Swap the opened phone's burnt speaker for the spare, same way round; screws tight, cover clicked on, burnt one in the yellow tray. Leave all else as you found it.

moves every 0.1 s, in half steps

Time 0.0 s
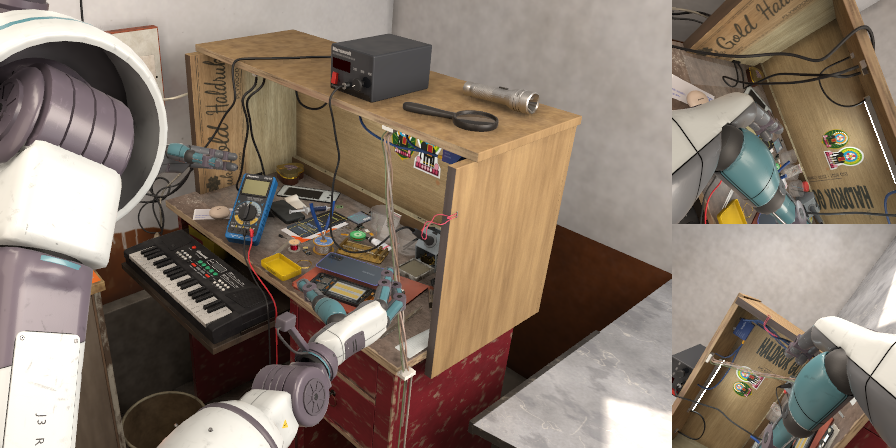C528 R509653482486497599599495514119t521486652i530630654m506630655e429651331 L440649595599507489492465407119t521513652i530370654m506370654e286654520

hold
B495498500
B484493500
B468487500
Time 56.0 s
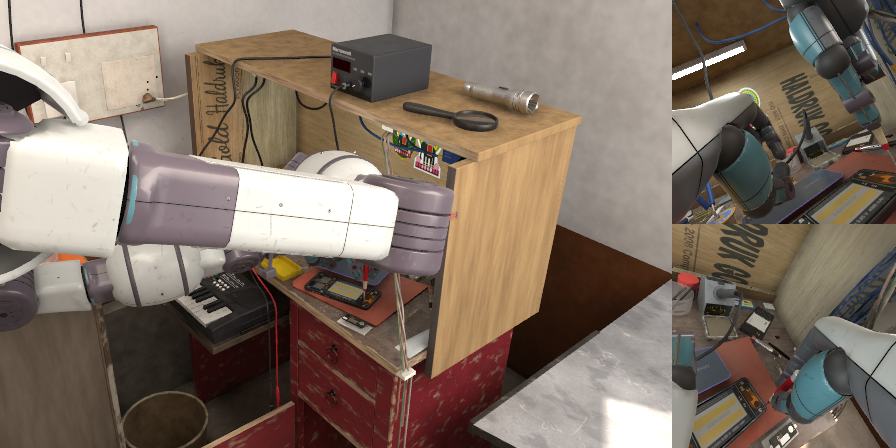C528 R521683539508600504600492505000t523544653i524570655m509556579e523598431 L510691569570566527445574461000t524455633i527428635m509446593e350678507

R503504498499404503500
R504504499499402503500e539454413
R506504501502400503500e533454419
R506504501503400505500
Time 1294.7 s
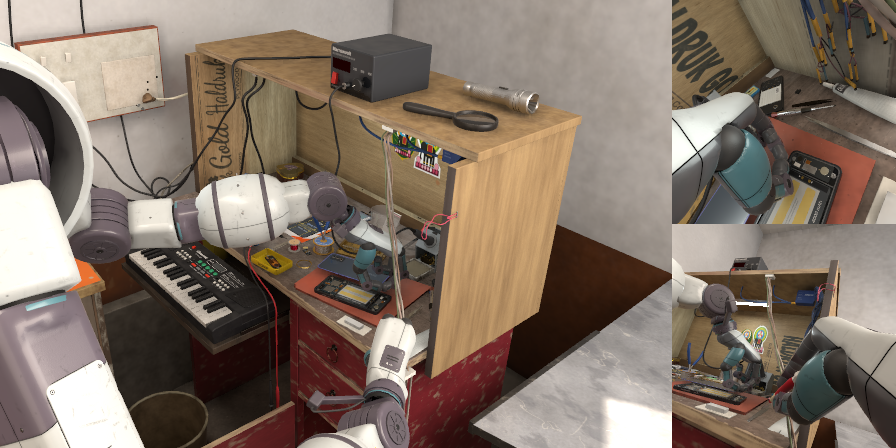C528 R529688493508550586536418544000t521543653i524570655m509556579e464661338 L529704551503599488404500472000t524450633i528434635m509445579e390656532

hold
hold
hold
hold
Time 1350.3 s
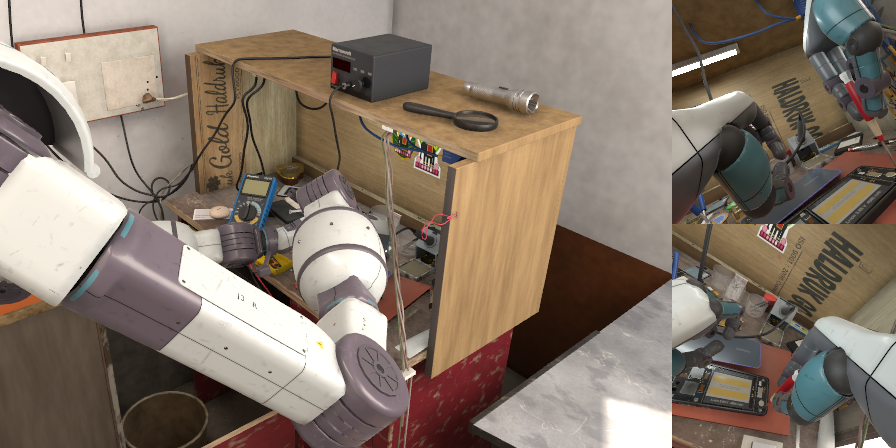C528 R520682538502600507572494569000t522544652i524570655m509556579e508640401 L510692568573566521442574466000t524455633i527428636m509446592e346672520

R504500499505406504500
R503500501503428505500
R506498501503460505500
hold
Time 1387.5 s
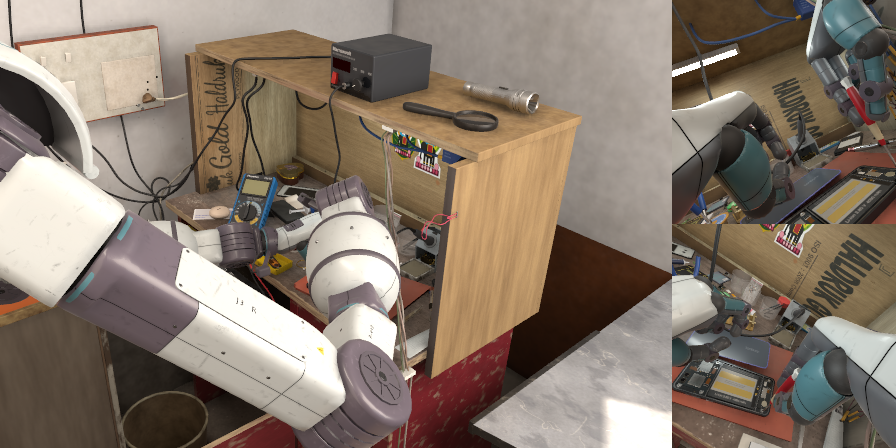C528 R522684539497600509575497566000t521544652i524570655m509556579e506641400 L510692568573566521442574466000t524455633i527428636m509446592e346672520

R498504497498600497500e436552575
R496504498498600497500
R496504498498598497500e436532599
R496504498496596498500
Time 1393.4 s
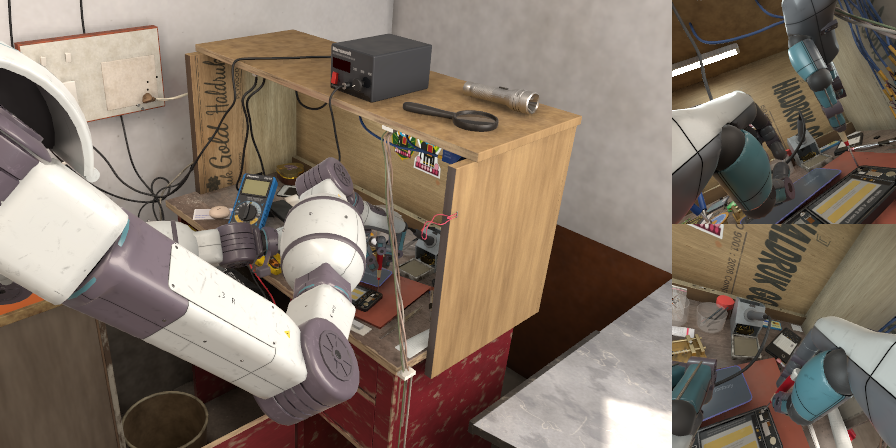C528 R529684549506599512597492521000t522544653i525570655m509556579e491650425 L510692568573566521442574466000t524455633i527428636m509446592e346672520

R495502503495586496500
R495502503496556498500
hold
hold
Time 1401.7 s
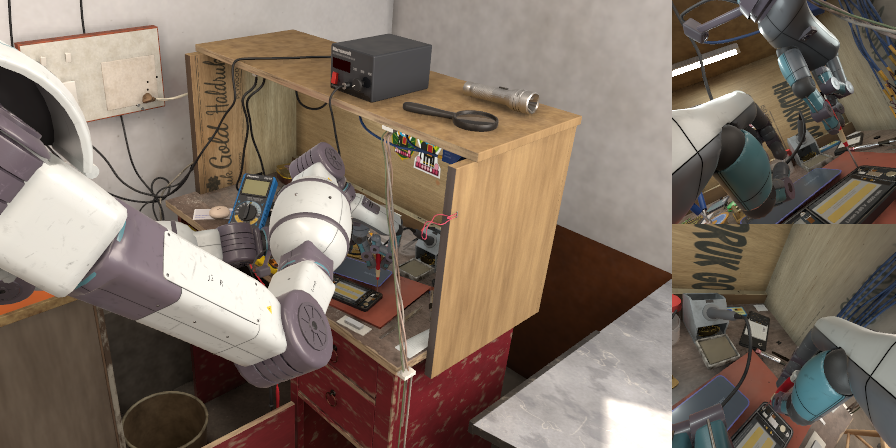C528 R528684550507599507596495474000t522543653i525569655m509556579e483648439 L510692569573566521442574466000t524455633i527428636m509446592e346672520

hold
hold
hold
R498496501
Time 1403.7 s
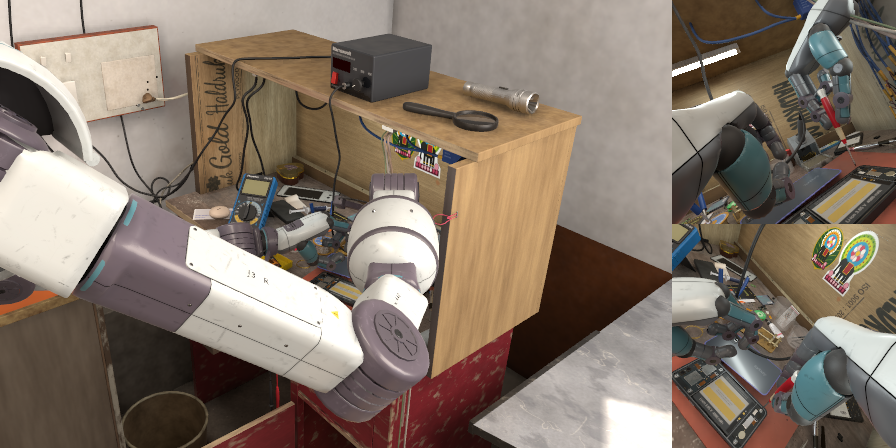C528 R530682551494600508528494596000t522543653i525569655m509556579e512632408 L510692568573566521442574466000t524455633i527428636m509446592e346672520

R502502499
R502502496
hold
R500502500
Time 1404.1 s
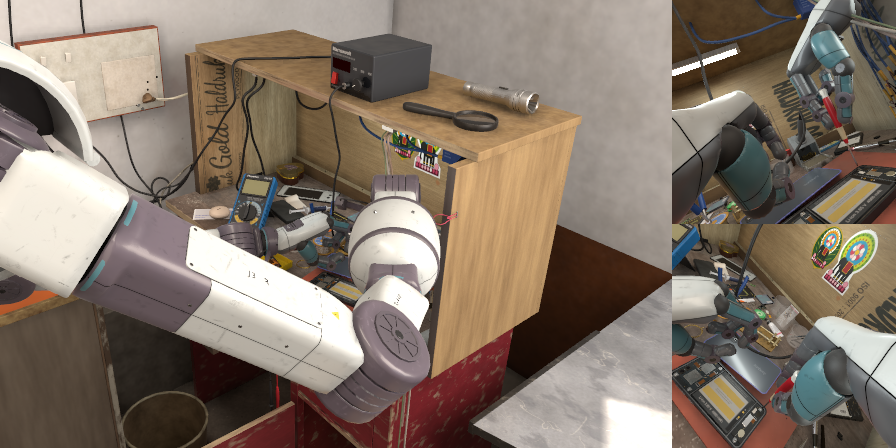C528 R530683550494600508528494596000t522543653i525569655m509556579e512632408 L510692568573566521442574466000t524455633i527428636m509446592e346672520

R500502500
R500504500
R500506500
R500506500
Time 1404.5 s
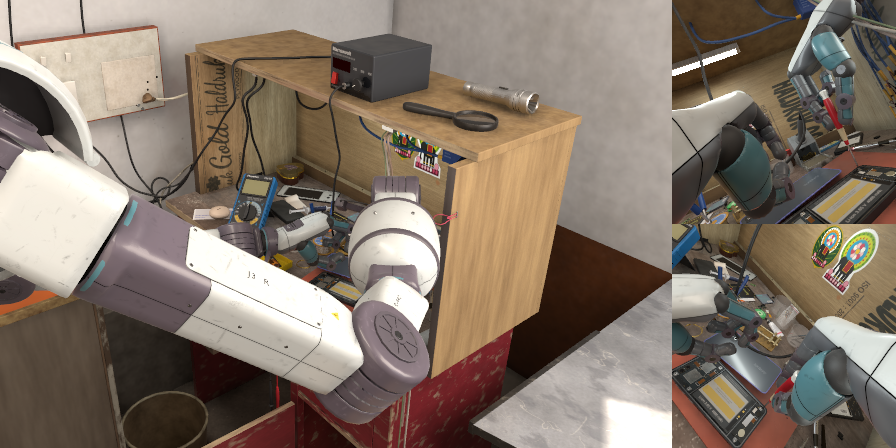C528 R530683550494599508528494596000t522543653i525569655m509556579e512633408 L510692568573566521442574466000t524455633i527428636m509446592e346672520

R500504500
Rt503514496i501487495
hold
hold
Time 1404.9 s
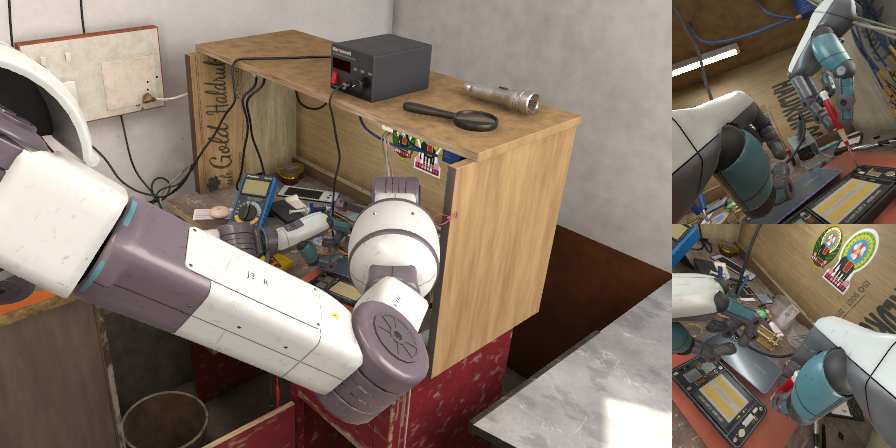C528 R530683550494599508528494596000t522543653i524569654m509556579e512633408 L510692568573566521442574466000t524455633i527428636m509446592e346672520

hold
R499504498499524498500
R496504498499550498500
R492504498500576500500
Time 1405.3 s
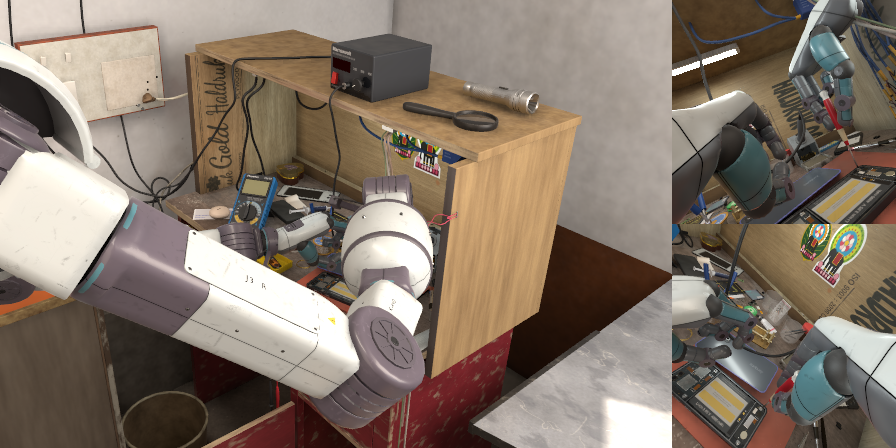C528 R530683550495600508543495590000t522543653i524569654m509556579e510635408 L510692568573566521442574466000t524455633i527428636m509446592e346672520

R493504497500590500500
R494504499499598498500
R494502499498600497500e435544573
R494502502498600497500
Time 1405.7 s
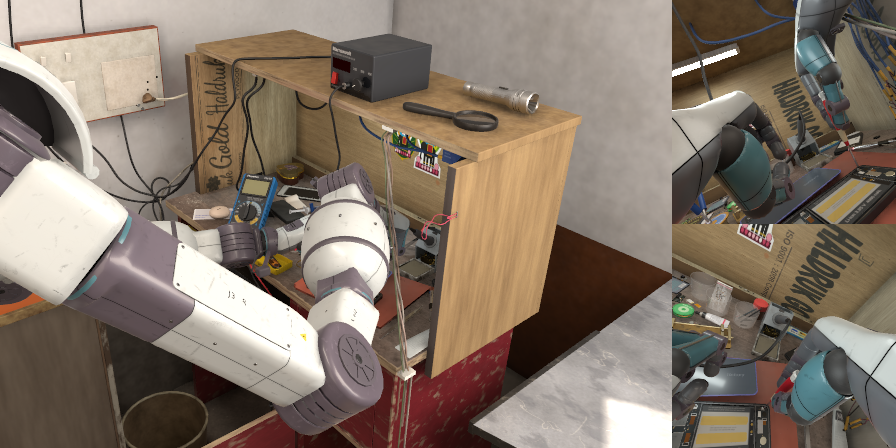C528 R529684549499599510589496546000t522543653i524569654m509556579e498646417 L510692568573566521442574466000t524455633i527428636m509446592e346672520

R494502502498600497500e435518602
R495502503496596498500
R497502502495588496500
R497500502495556496500
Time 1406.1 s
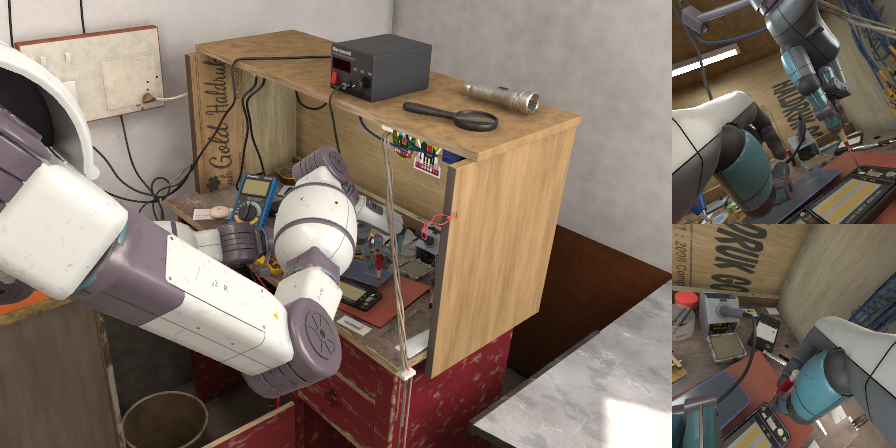C528 R528684549504600509599497489000t522543653i524569654m509556579e485649436 L510692568573566521442574466000t524455633i527428636m509446592e346672520

R497498499
R501496497
R502492499499494498500
R503492501500458500500e534500454
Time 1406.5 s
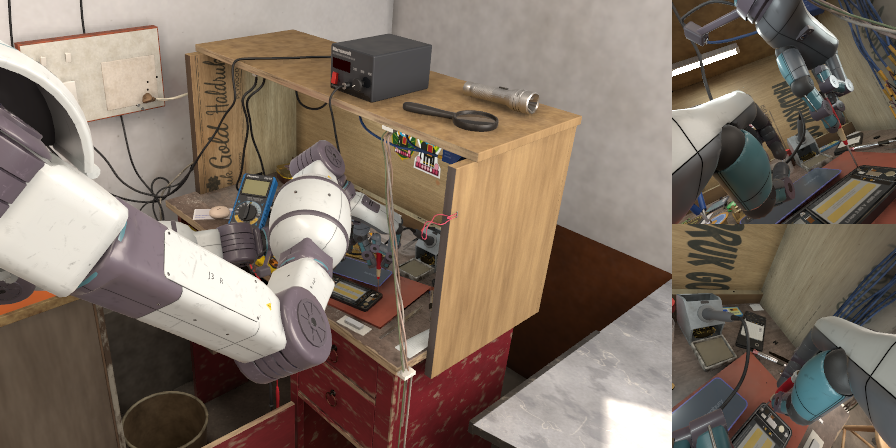C528 R528683549507600506596495473000t523543653i524569654m509556579e483648440 L510692568573566521442574466000t524455633i527428636m509446592e346672520

R504496499498418501500e562498405
R507500496498394501500
R507498496501388502500e575480384
R506500498502386503500e575466394
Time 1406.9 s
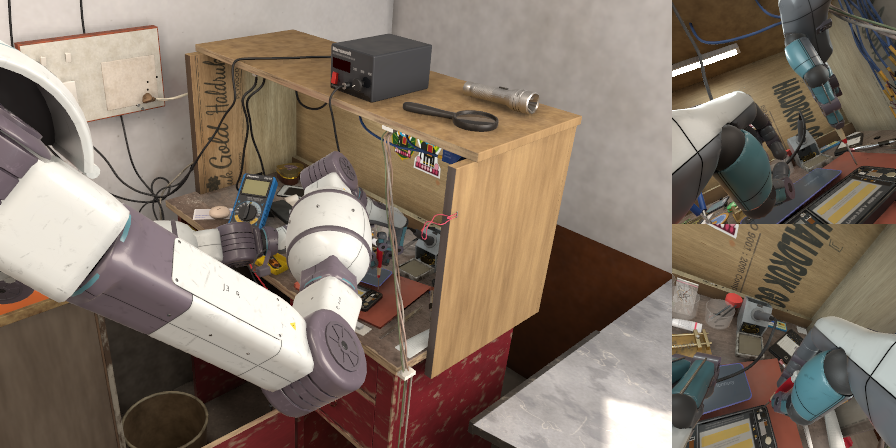C528 R529682550503600507592495538000t523543653i524569654m509556579e496646421 L510692568573566521442574466000t524455633i527428636m509446592e346672520

R506500501502388503500
R507498503503398505500t501514496
R507500503503410505500
R507500503503428505500e542452484
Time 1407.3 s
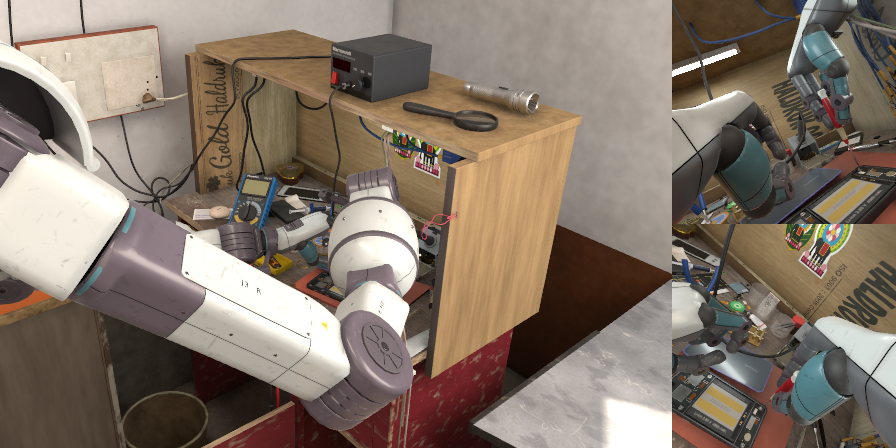C528 R530683550497600506545496589000t522543653i524569654m509556579e509636409 L510692568573566521442574466000t524455633i527428636m509446592e346672520

R504498502503460505500
R503498501503486505500
hold
hold
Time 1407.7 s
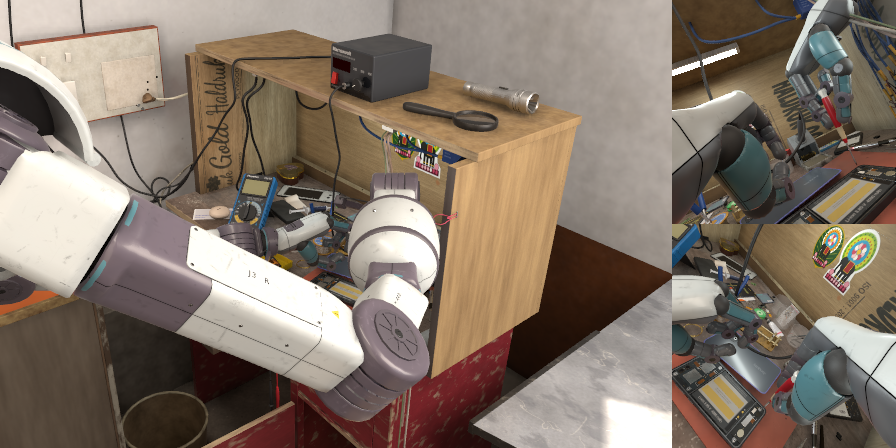C528 R530682550494600507528495596000t522543653i524569654m509556579e512632408 L510692568573566521442574466000t524455633i527428636m509446592e346672520

R497500499
R494500499
R494500499
R497502499
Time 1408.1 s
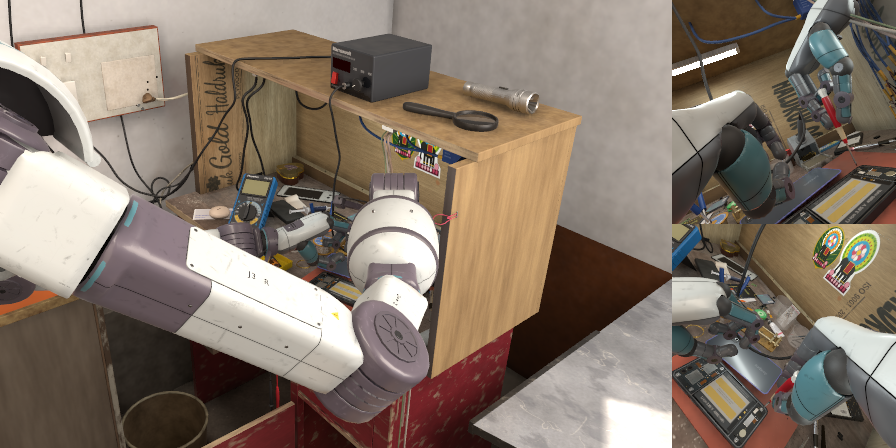C528 R529682550494600507528495596000t522543653i524569654m509556579e512633408 L510692568573566521442574466000t524455633i527428636m509446592e346672520

R500504500
R500504500
R500504500
R500506500
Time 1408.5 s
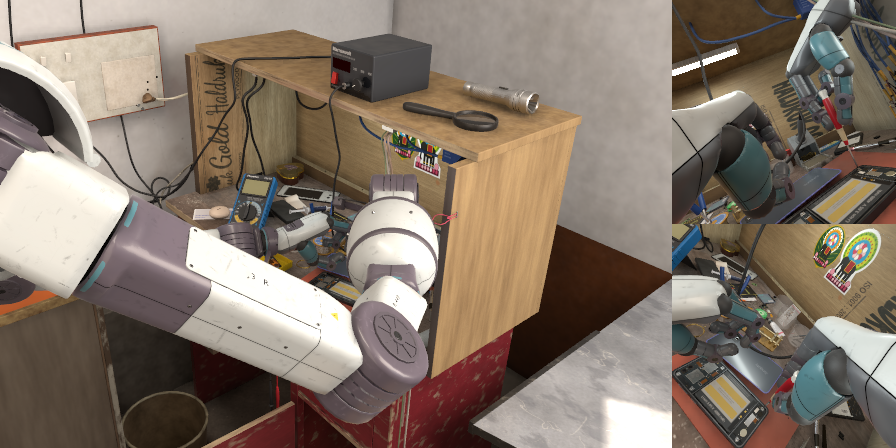C528 R529683550494600507528495596000t522543653i524569654m509556579e512633408 L510692568573566521442574466000t524455633i527428636m509446592e346672520

hold
hold
hold
R500502500500524500500
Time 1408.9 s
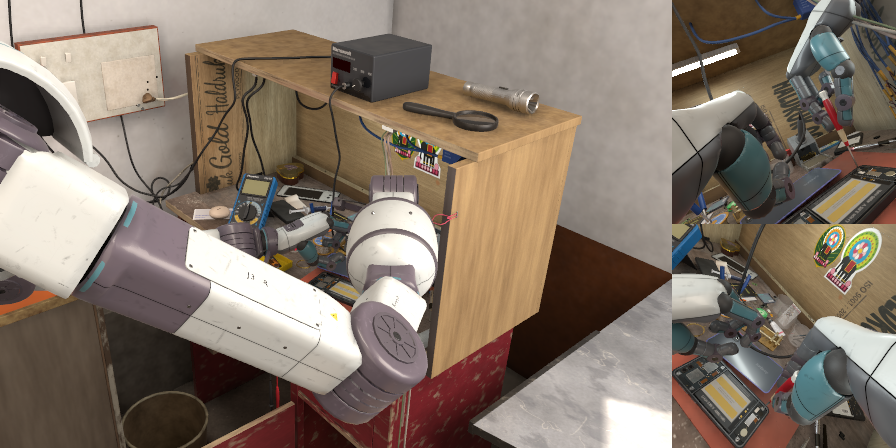C528 R529683550494600507529495596000t522543653i524569654m509556579e511633408 L510692568573566521442574466000t524455633i527428636m509446592e346672520

R497504499500550500500
R493504497500576500500
R493504497499590498500
R493504500499598498500
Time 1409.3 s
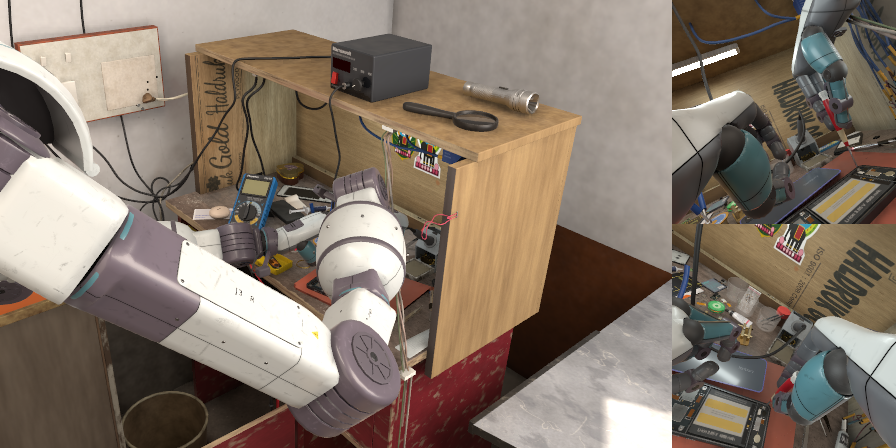C528 R529684549497600509574496567000t522543653i524569654m509556579e504641410 L510692568573566521442574466000t524455633i527428636m509446592e346672520

R494502502498600497500e436540575
R497502502498600497500
R497502502498598497500
R494502502496596498500e435506609
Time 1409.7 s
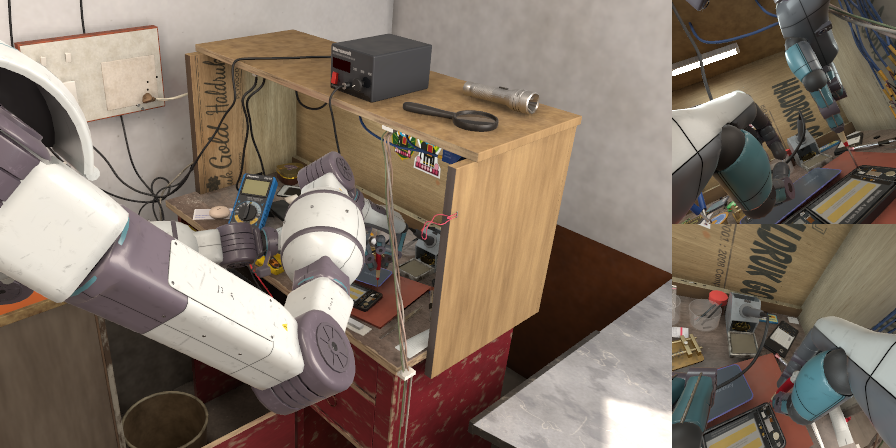C528 R528684549503599510600497505000t522543653i524569654m509556579e491649426 L510692568573566521442574466000t524455633i527428636m509446592e346672520

R494502502496588498500
R497502502495556496500
R498502501496524498500
hold
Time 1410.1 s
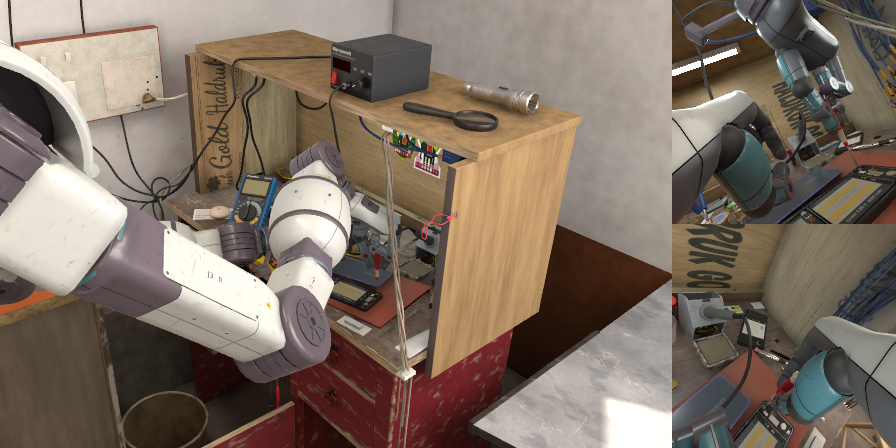C528 R528684550506600507596496472000t522543653i524569654m509556579e483648440 L510692569573566521442574466000t524455633i527428636m509446592e346672520

hold
R500496500
R501490502499492498500
R503490501500456500500
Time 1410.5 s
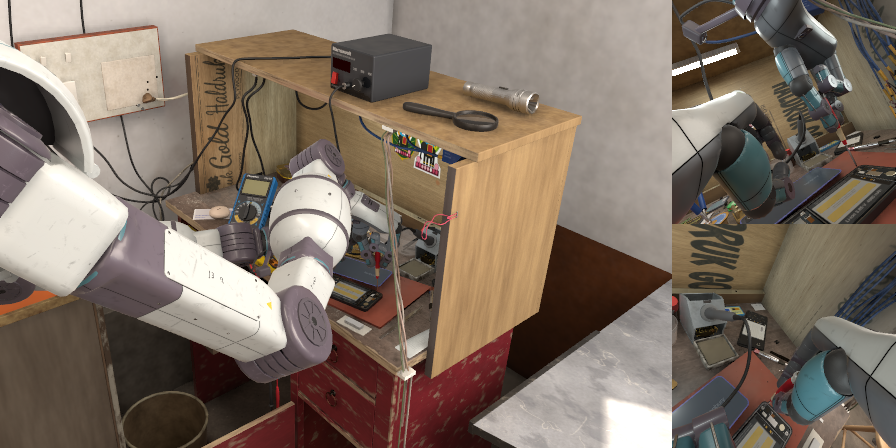C528 R528683550506600506597495476000t522543653i524569654m509556579e483648440 L510692569573566521442574466000t524455633i527428636m509446592e346672520

R506494498501416502500e562500405
R508500495499394503500
R509498496502388503500e578476389
R506498501502388506500e574464402
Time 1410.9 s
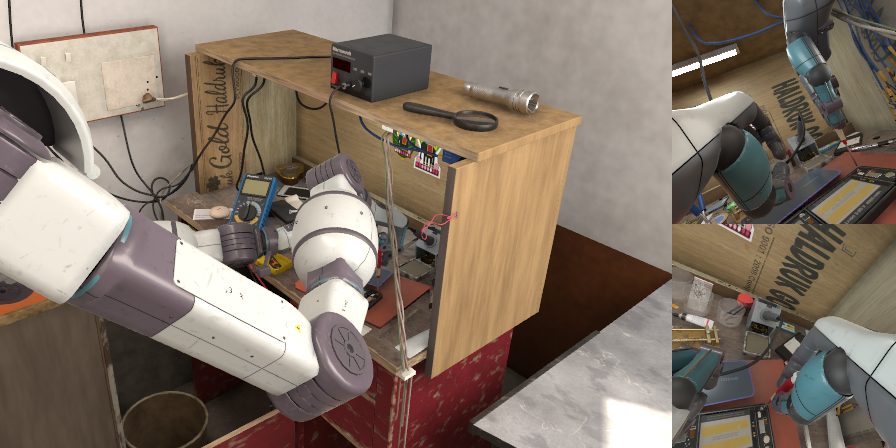C528 R529682550500600507588497547000t522543653i524569654m509556579e496646421 L510692568573566521442574466000t524455633i527428636m509446592e346672520

R507498503502390506500
R506498506503398505500
R508500505503408505500
R505500504503428505500
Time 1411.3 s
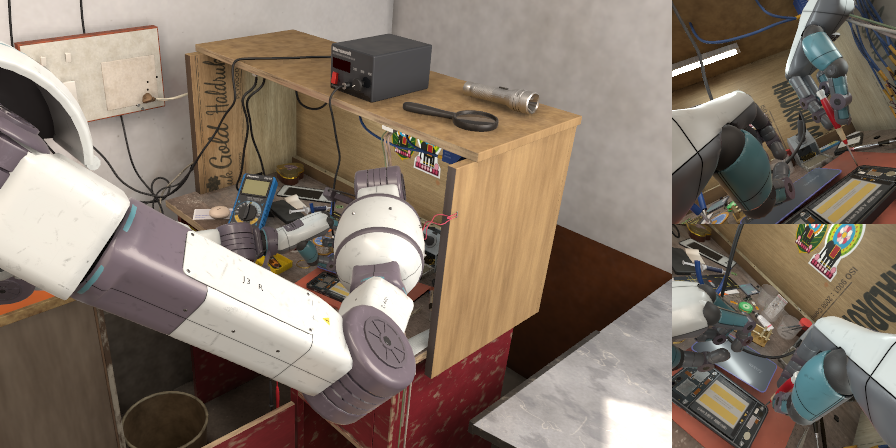C528 R529683550495600504544498590000t522543653i524569654m509556579e508636411 L510692568573566521442574466000t524455633i527428636m509446592e346672520

R504498502503460505500
hold
R500498500
hold
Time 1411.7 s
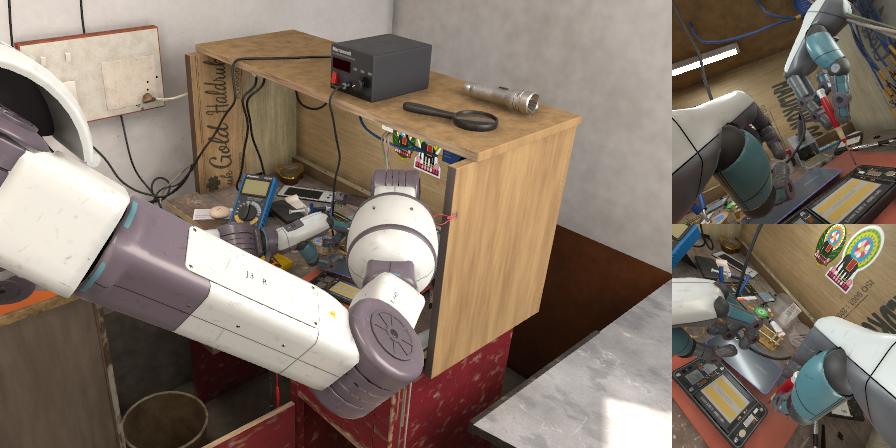C528 R530682551493600504528498596000t522543653i524569654m509556579e511634410 L510692568573566521442574466000t524455633i527428636m509446592e346672520

hold
R500502500
R500504500
R499504498
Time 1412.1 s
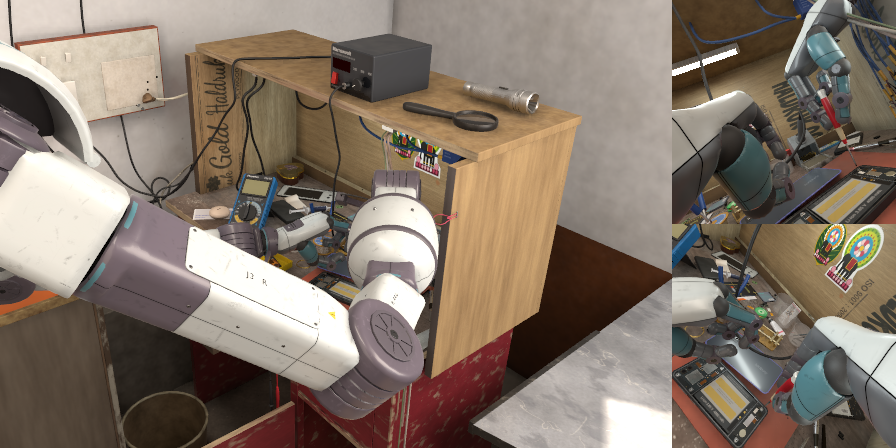C528 R530683551493600504528498596000t522543653i524569654m509556579e511634410 L510692568573566521442574466000t524455633i527428636m509446592e346672520

R497504499
R500506500
R500506500
R500504500
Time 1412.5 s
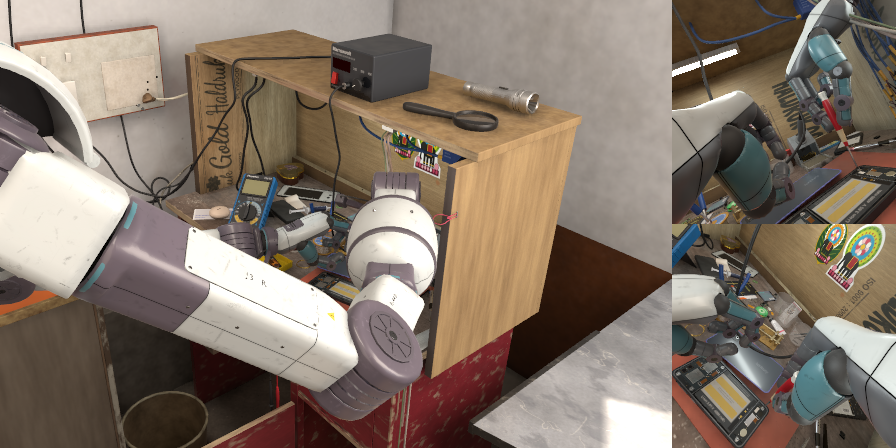C528 R530683551493600505528498596000t522543653i524569654m509556579e510634410 L510692568573566521442574466000t524455633i527428636m509446592e346672520

hold
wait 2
R500504500500504500500
R499504498500524500500
R498504497500548500500e483522499
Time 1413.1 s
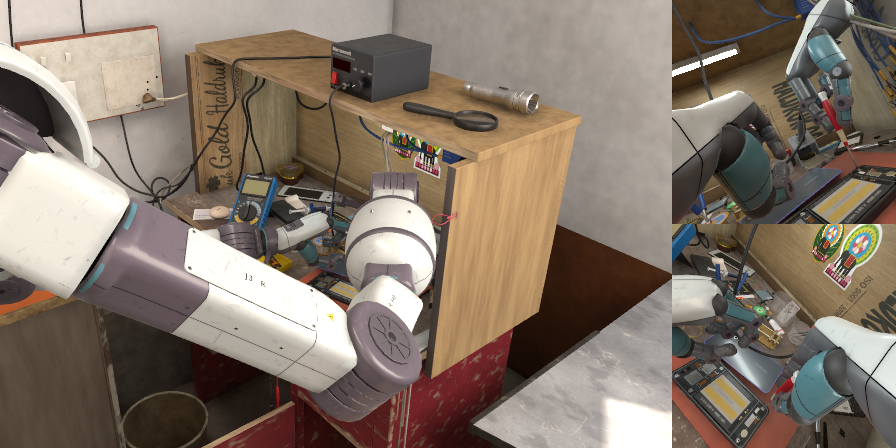C528 R530683550493600505534498594000t521543653i524569654m509556579e510635410 L510692568573566521442574466000t524455633i527428636m509446592e346672520

R495504496500572500500
R496504498499590498500
R494504499499598498500
R496502501499600498500e441540567
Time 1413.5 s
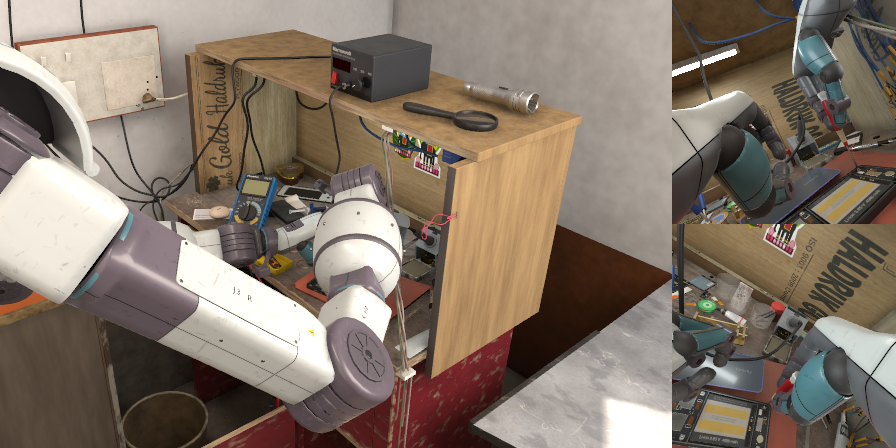C528 R529684550495600509580499560000t521543653i524569654m509556579e501644414 L510692568573566521442574466000t524455633i527428636m509446592e346672520

R497502499498600497500
R497502499496598498500
R496502501496596498500e438508602
R496502501496588498500
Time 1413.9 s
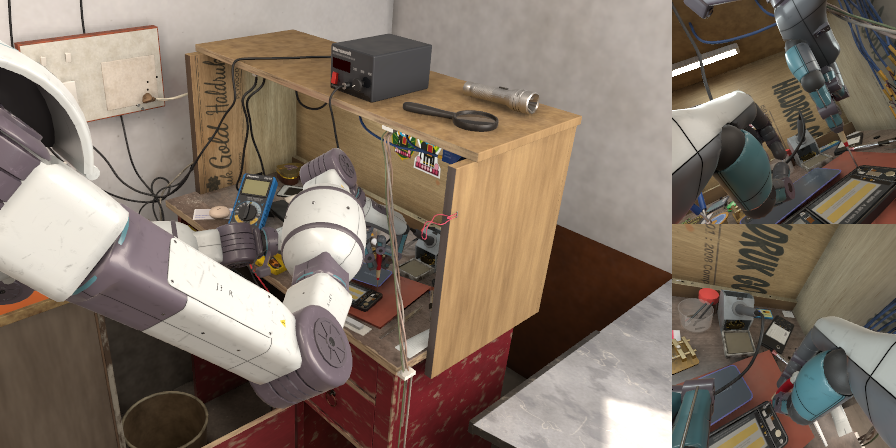C528 R528684549500600510600500497000t521543653i524569654m509556579e489648431 L510692568573566521442574466000t524455633i527428636m509446592e346672520

R497502502495556496500
hold
hold
hold
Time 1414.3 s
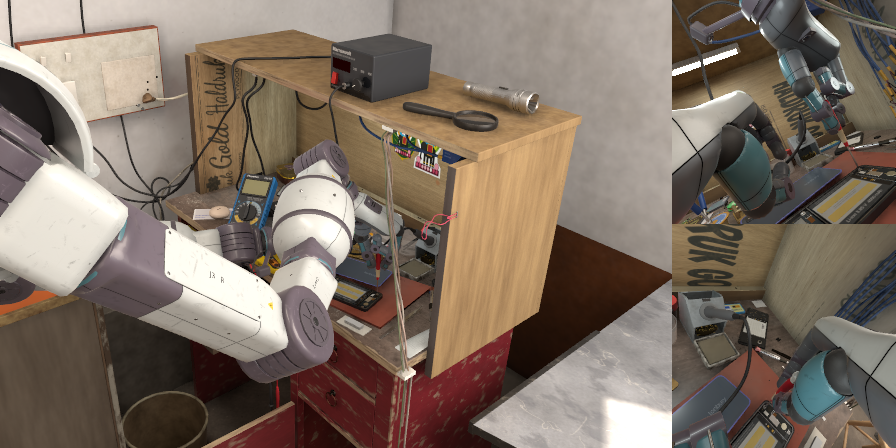C528 R528684550503600508596499472000t521543653i524569654m509556579e484648440 L510692568573566521442574466000t524455633i527428636m509446592e346672520

R500496500
R501490502500494500500
R504488502500458500500
R504492499500416500500e559496411
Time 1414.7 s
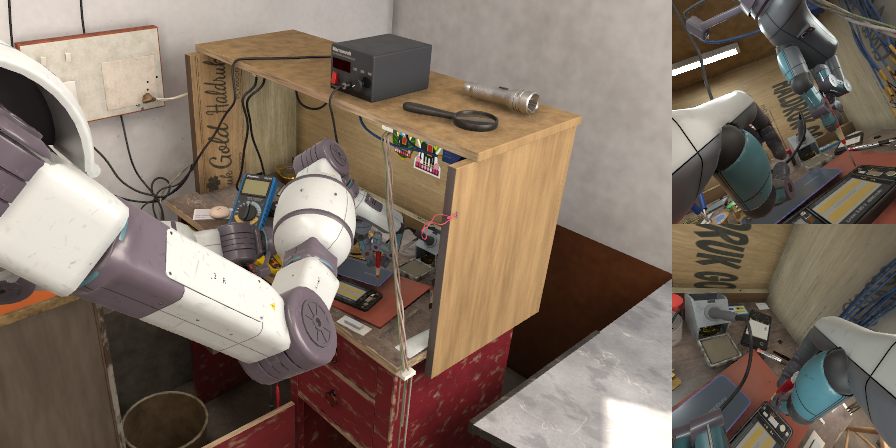C528 R528682550503600508599499483000t521543653i524569654m509556579e486648437 L510692569573566521442574466000t524455633i527428636m509446592e346672520

R507500496501394502500e575490387
R505498497502388503500e574478390
R504500499502388503500
R505498504504388502500
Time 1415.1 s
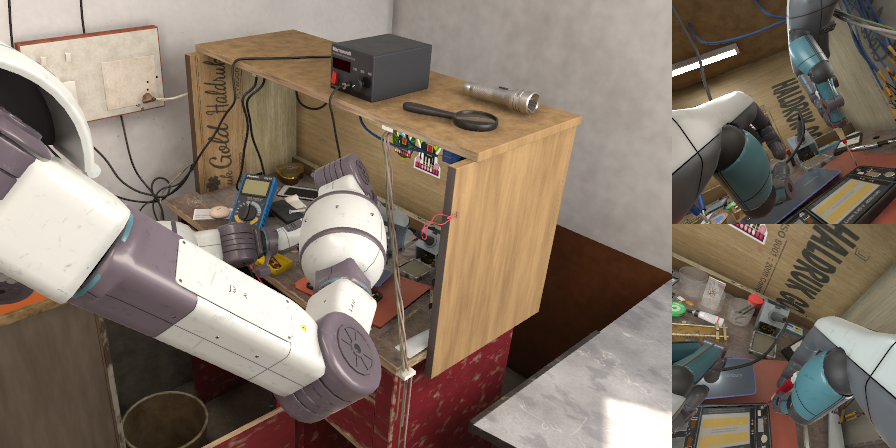C528 R529682550497600506583499556000t521543653i524569654m509556579e500643417 L510692568573566521442574466000t524455633i527428636m509446592e346672520

R505500504505398504500e559450447
R507500503503410505500
R507498503503428505500
R504498502505460504500
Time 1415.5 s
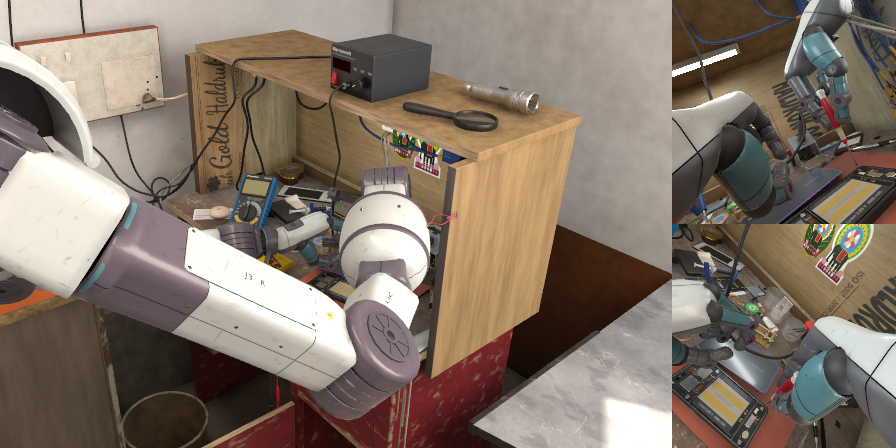C528 R530682551494600503534499594000t521543653i524569654m509556579e510634411 L510692568573566521442574466000t524455633i527428636m509446592e346672520

R500500500504486502500
R500498500
R500498500501500502500
R500500500t503515495i502488496
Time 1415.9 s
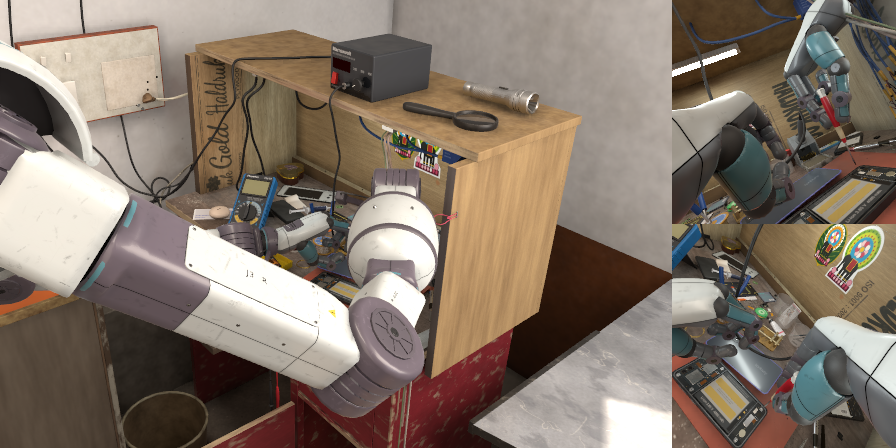C528 R530682551493600504528498596000t521543653i524569654m509556579e511633411 L510692568573566521442574466000t524455633i527428636m509446592e346672520

R499506498
R499506498
R499506498
R499504498
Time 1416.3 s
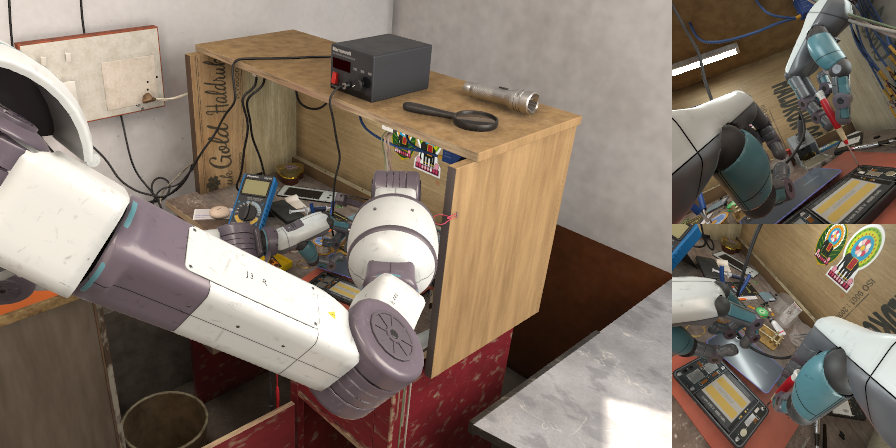C528 R529683550492600504528498596000t522544653i524570655m509556579e511634410 L510692568573566521442574466000t524455633i527428636m509446592e346672520

R500506500
R500506500
hold
hold
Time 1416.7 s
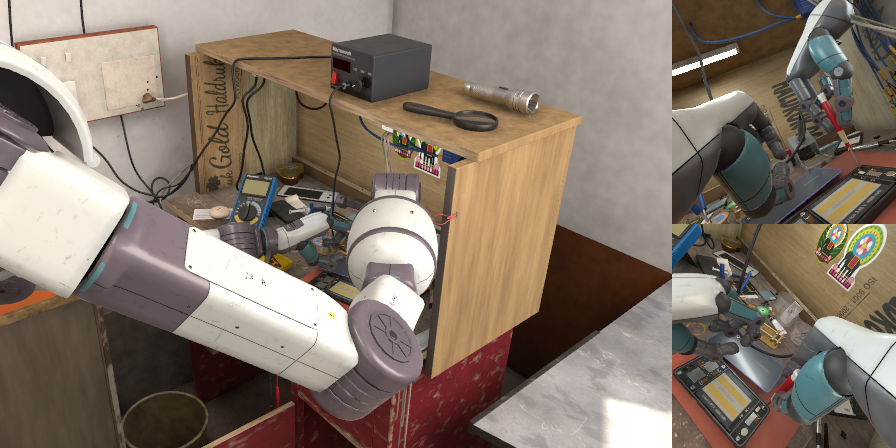C528 R529684550492600504528498596000t522544653i524570655m509556579e510634410 L510692568573566521442574466000t524455633i527428636m509446592e346672520

hold
R500496500
R500492500
R502492503
R502496503
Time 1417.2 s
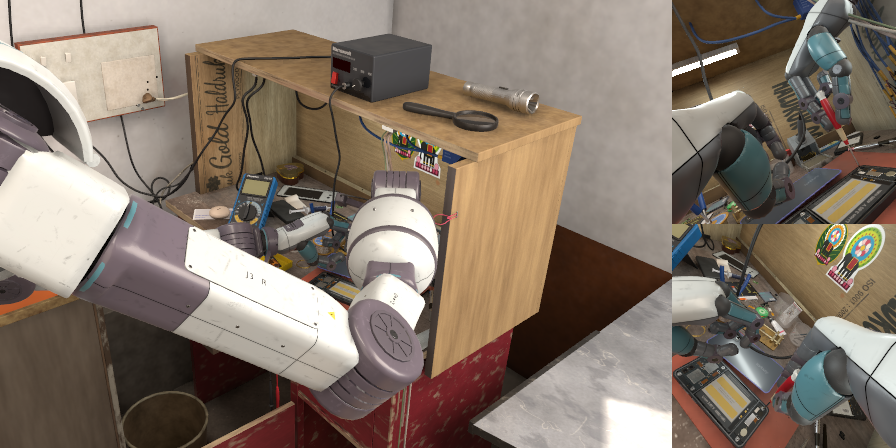C528 R529683551492600504528498596000t522544653i524570655m509556579e510634410 L510692568573566521442574466000t524455633i527428636m509446592e346672520

R501500504
hold
R500502500
R500504500
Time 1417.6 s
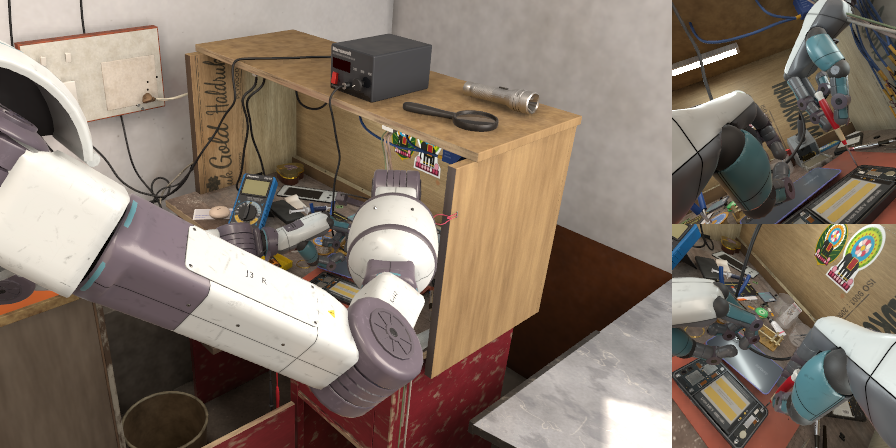C528 R530683551492600504528498596000t522544653i524570655m509556579e510633411 L510692568573566521442574466000t524455633i527428636m509446592e346672520

R500506500
R500506500
hold
hold
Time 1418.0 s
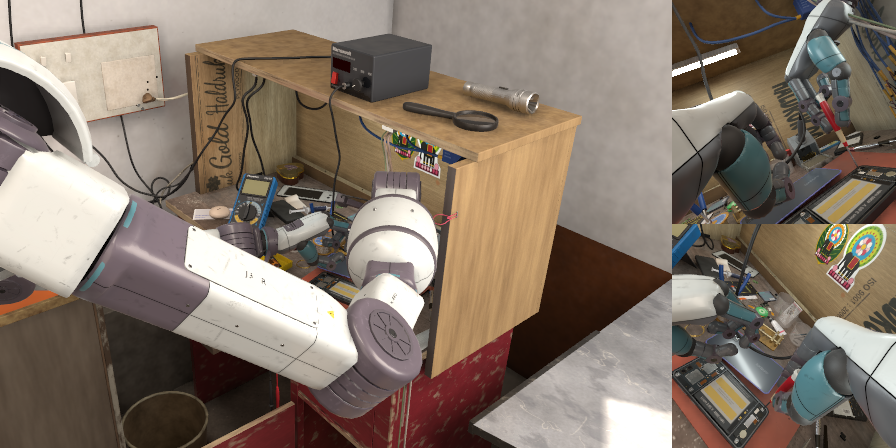C528 R530683551492600504528498596000t522544653i524570655m509556579e510634411 L510692568573566521442574466000t524455633i527428636m509446592e346672520

R499504498498524501500
R501504497498550501500
R498504497500574500500
R499504496499586498500
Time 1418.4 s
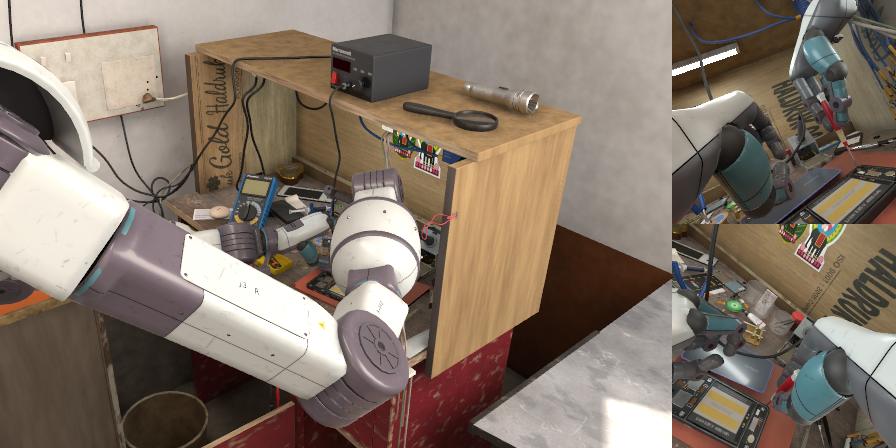C528 R530684550493600507561499579000t522544652i524570655m509556579e507638411 L510692568573566521442574466000t524455633i527428636m509446592e346672520

R497504495499594498500e450544540
R498504497498598497500
R496504498498600497500
R496504498496600498500e437522591
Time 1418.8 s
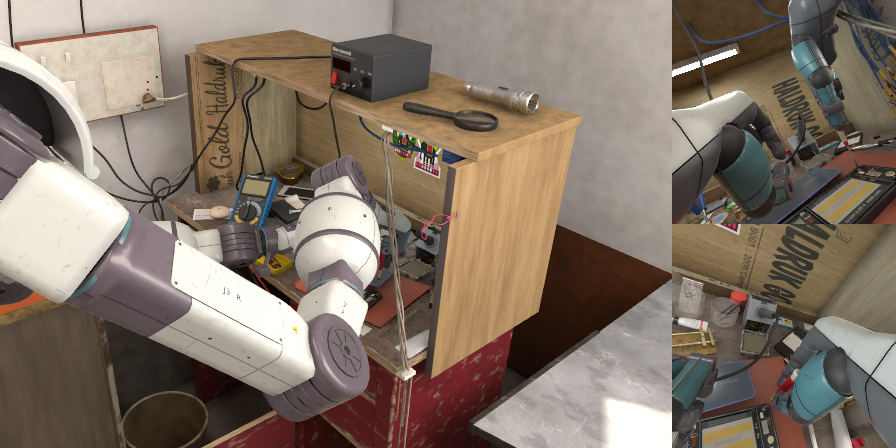C528 R530684549498599510597500523000t522544652i524570655m509556579e495647421 L510692568573566521442574466000t524455633i527428636m509446592e346672520

R495502496496596498500
R496502498496590498500
R496500501496560498500
R498498501496526498500t501513496i502486495
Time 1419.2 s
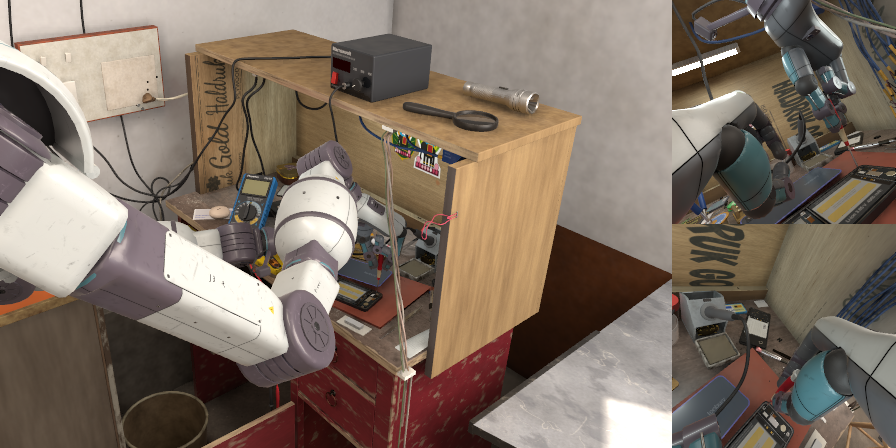C528 R529684549502600509596500473000t522544652i524570655m509556579e484648438 L510692569573566521442574466000t524455633i527428636m509446592e346672520

R502494499
R501492497499496498500e511492498
R501492502499460498500e533496459
R504496502499420498500e556496418
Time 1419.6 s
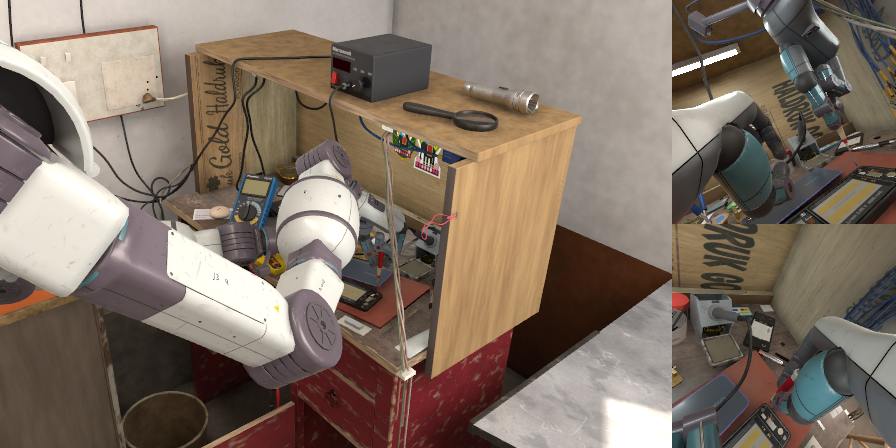C528 R529683549503600508598499482000t521544653i524570655m509556579e487647436 L510692569573566521442574466000t524455633i527428636m509446592e346672520

R506500501498396501500
R506496501502388503500
R503498505502388503500e569468408
R503498505502392503500
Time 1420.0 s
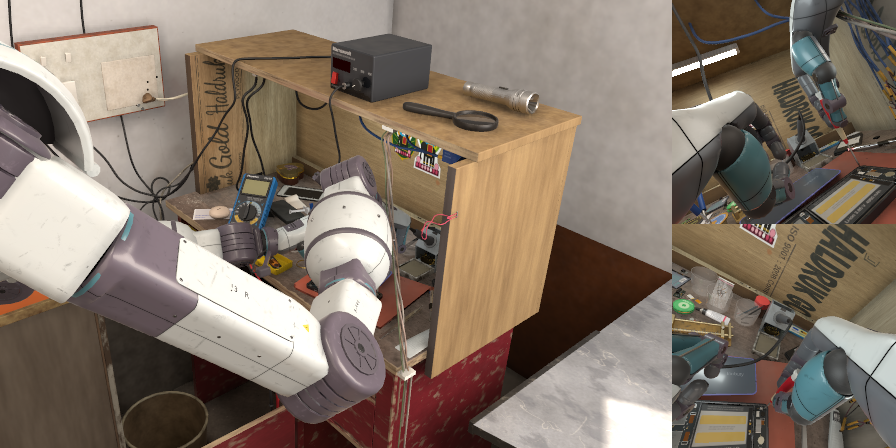C528 R529683550497600505579499562000t521544653i524570655m509556579e500643418 L510692568573566521442574466000t524455633i527428636m509446592e346672520

R502498506503400505500
R503500505504408507500
R503500505505422504500
R504496502505454504500
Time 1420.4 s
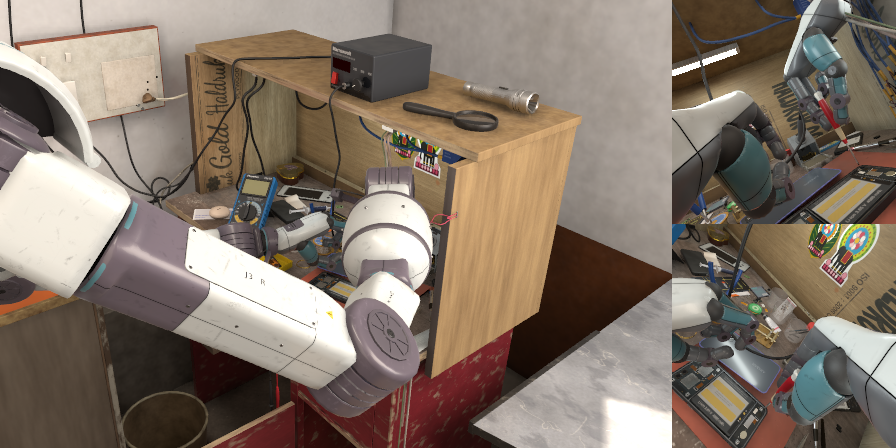C528 R530683551494600502535500594000t521544653i524570655m509556579e510634412 L510692568573566521442574466000t524455633i527428636m509446592e346672520

hold
hold
hold
R498500504
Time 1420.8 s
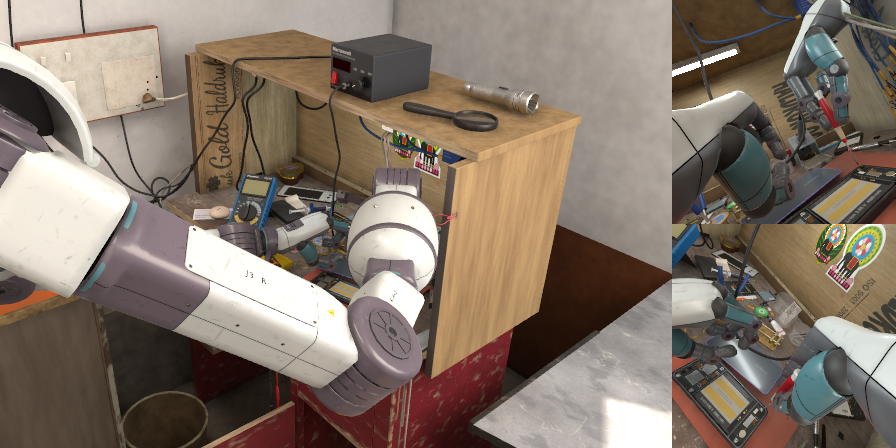C528 R530682551492600503528499596000t521544653i524570655m509556579e510634412 L510692568573566521442574466000t524455633i527428636m509446592e346672520

R497502507
R498504504
hold
R500502500
